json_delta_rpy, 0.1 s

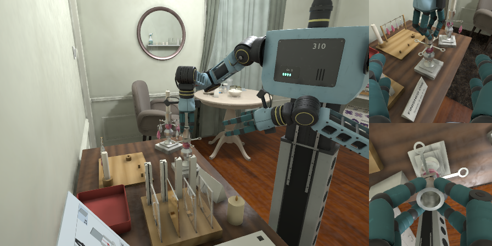R 311 -354 982, 0 0 -100, -64 -77 0, 8, tips 19 -13 129, 19 12 129, -19 14 130, -19 -13 130. L 285 -132 1054, 8 -92 -37, -100 -9 0, 112, tips 19 66 131, 19 -66 131, -19 -66 131, -19 66 131. Base. Camera 926 262 1306, -66 -68 -32, -71 70 0

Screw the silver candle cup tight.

{"right": {"position": {"x": 0.4, "y": 0.0, "z": -0.5}, "rotation": {"roll": 0.0, "pitch": 0.0, "yaw": 4.0}, "grip": 0.27, "index": {"index_x": 0.0, "index_y": 2.0, "index_z": 0.3}, "middle": {"middle_x": 0.0, "middle_y": 0.9, "middle_z": 0.3}, "ring": {"ring_x": 0.0, "ring_y": -1.5, "ring_z": 0.1}}, "left": {"position": {"x": 0.3, "y": 0.0, "z": -0.1}}}
